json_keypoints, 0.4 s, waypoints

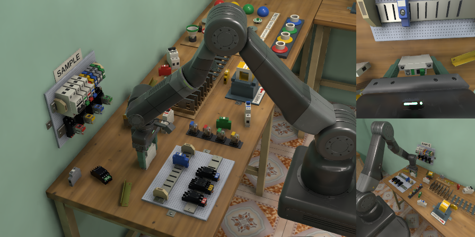R 606 87 29, 0 0 -100, -3 100 0, 79. Base. Camera 62 1037 1058, 32 -71 -63, -92 -39 -3
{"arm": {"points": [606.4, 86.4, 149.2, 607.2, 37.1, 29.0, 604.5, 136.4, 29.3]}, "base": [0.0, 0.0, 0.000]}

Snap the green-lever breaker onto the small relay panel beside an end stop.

{"arm": {"points": [605.9, 87.5, 213.2, 607.4, 43.2, 93.1, 603.4, 132.5, 93.4]}, "base": [-0.1, 0.0, 0.000]}
